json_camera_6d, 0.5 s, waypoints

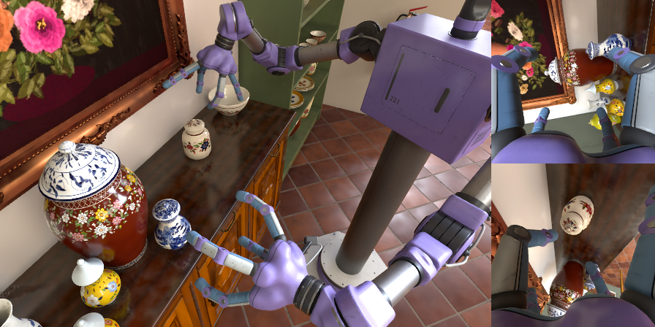R -142 -235 1017, -39 77 51, 46 64 -62, 85, tips 0 -52 179, 146 0 158, 0 52 179, -146 0 158. L -46 158 593, -79 -33 52, 45 26 86, 173, tips 0 96 179, 96 0 179, 0 -96 179, -96 0 179. Camera 1701, 0 -72 -69
{"right": {"position": [-0.142, -0.235, 1.017], "rotation": [0.798, 0.006, 0.603, 0.460, 0.640, -0.615], "gripper": 0.085, "thumb": [0.000, -0.052, 0.179], "index": [0.146, 0.000, 0.158], "middle": [0.000, 0.052, 0.179], "ring": [-0.146, 0.000, 0.158]}, "left": {"position": [-0.046, 0.158, 0.593], "rotation": [0.421, -0.905, 0.057, 0.447, 0.261, 0.855], "gripper": 0.173, "thumb": [0.000, 0.096, 0.179], "index": [0.096, 0.000, 0.179], "middle": [0.000, -0.096, 0.179], "ring": [-0.096, 0.000, 0.179]}}

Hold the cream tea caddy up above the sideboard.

{"right": {"position": [-0.140, -0.241, 1.042], "rotation": [0.873, -0.034, 0.487, 0.394, 0.638, -0.661], "gripper": 0.085, "thumb": [0.000, -0.052, 0.178], "index": [0.146, 0.000, 0.157], "middle": [0.000, 0.053, 0.179], "ring": [-0.146, 0.000, 0.158]}, "left": {"position": [-0.056, 0.150, 0.599], "rotation": [0.428, -0.901, -0.074, 0.531, 0.185, 0.827], "gripper": 0.173, "thumb": [0.000, 0.097, 0.179], "index": [0.097, 0.000, 0.179], "middle": [0.000, -0.097, 0.179], "ring": [-0.097, 0.000, 0.179]}}
